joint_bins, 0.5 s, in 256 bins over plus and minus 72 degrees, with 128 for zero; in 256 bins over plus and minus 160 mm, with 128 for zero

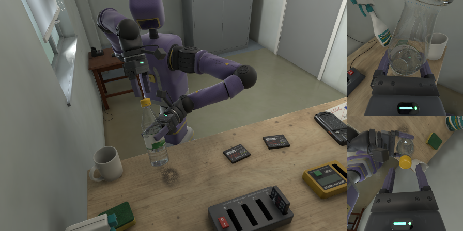R joints 150 -13 -118 62 -31 66 147, 358 155 278, 29 29 -91, 95 3 31, 46. L joints 106 81 -125 138 -27 -48 88, 408 195 150, 97 -21 -8, -22 -91 -35, 58. Torso joints 360. Camera 828 558 648, -66 -43 -61, -48 87 -10

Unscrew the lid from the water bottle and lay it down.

126 123 121 129 132 121 153 173 128 128 128 128 128 128 128 180 128
